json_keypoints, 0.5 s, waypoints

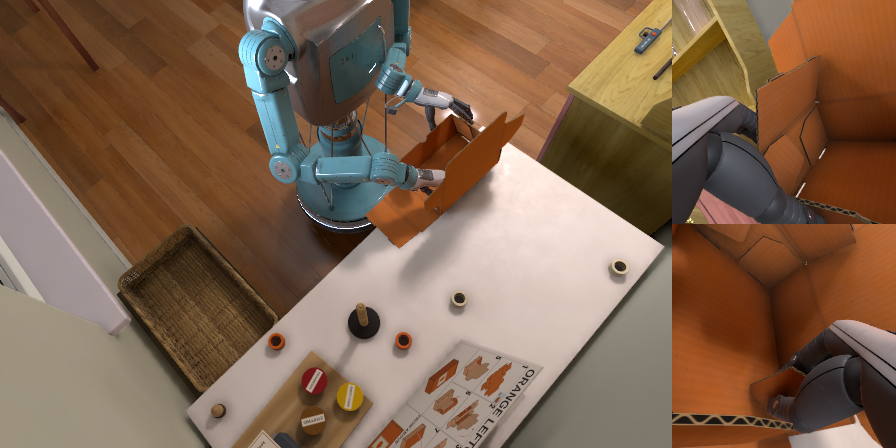R 524 -90 830, 26 10 -96, 61 76 25, 0, tips 13 41 123, 22 52 126, 4 52 124. L 424 73 891, 56 1 -83, -68 -57 -46, 86, tips 15 -2 126, 14 -106 123, 2 -99 126. Base. Camera 863 -658 2021, -37 23 -90, 70 71 -11
{"right": {"points": [492.2, -101.8, 944.9, 517.8, -97.2, 827.3, 529.9, -82.0, 832.3], "thumb": [12.7, 41.2, 122.7], "index": [21.9, 52.3, 125.8], "middle": [4.2, 52.3, 124.3]}, "left": {"points": [356.9, 72.3, 991.2, 387.4, 42.6, 867.0, 459.7, 103.4, 915.7], "thumb": [15.1, -1.5, 126.1], "index": [14.3, -106.1, 123.1], "middle": [2.5, -99.4, 125.6]}, "base": [0.0, 0.0, 0.000]}

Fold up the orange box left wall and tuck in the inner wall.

{"right": {"points": [493.0, -99.2, 920.6, 513.2, -95.5, 801.9, 525.7, -79.8, 806.4], "thumb": [19.2, 68.6, 109.8], "index": [18.5, 30.5, 114.9], "middle": [4.7, 42.3, 119.9]}, "left": {"points": [336.7, 94.2, 964.0, 374.1, 61.6, 846.2, 433.7, 114.1, 883.3], "thumb": [16.5, -0.9, 126.2], "index": [20.0, -97.0, 125.7], "middle": [3.6, -96.8, 125.7]}, "base": [0.0, 0.1, 0.000]}
